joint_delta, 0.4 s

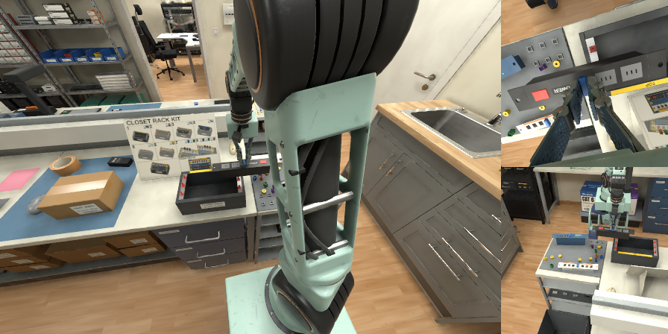R joints -32 14 -29 108 7 60 4, 459 46 227, 0 -2 -100, 8 100 -2, 11. Torso joints 398. Base. Camera -1 119 675, 67 -14 -72, -21 -98 0

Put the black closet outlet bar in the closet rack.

R418511549490498496631489 B500500500
